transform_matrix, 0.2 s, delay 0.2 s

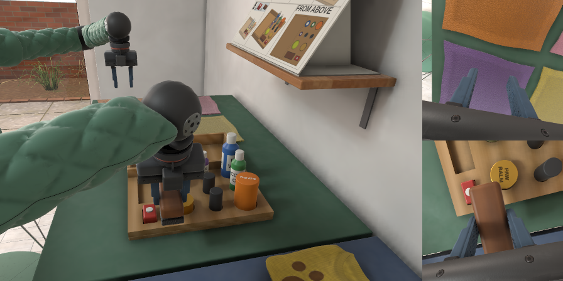R 640 -431 111, 1 30 -95, 100 -4 0, 41. L 553 237 153, 0 1 -100, 100 0 0, 44. Base. Camera 587 -893 460, 24 86 -44, 97 -25 4
right matrix: 0.037 0.999 0.012 0.640 0.952 -0.038 0.303 -0.431 0.303 0.000 -0.953 0.111; gripper: 0.041
left matrix: 0.002 1.000 0.002 0.553 1.000 -0.002 0.006 0.237 0.006 0.002 -1.000 0.153; gripper: 0.044
base: 0.000 0.000 0.000

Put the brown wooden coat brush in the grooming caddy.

right matrix: 0.010 1.000 -0.002 0.607 0.952 -0.009 0.306 -0.362 0.306 -0.005 -0.952 0.107; gripper: 0.035
left matrix: 0.002 1.000 0.002 0.554 1.000 -0.002 0.006 0.238 0.006 0.002 -1.000 0.153
